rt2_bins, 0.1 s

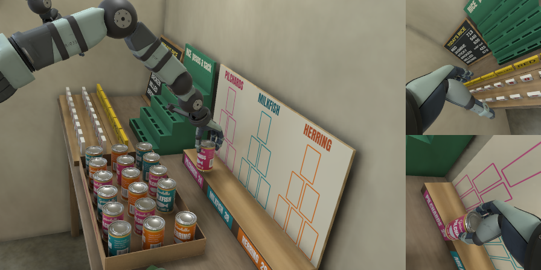R 615 -402 141, 0 -1 -100, 99 -16 0, 45, tips 13 12 104, 18 69 105, 3 70 105, -10 64 102. L 540 176 306, 0 0 -100, -100 0 0, 81, tips 13 10 103, 18 -89 104, 3 -89 105, -11 -90 102. Base. Camera -260 -990 669, 75 52 -42, 61 -79 11

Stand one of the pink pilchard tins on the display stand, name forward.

0 129 127 127 127 128 128 158 128 128 128 128 128 128 128 128 128 128 128 128 128 128 128 128 128 128 0 128 128 128 128 128 128 128 128 128 128 128 128 128 128 128
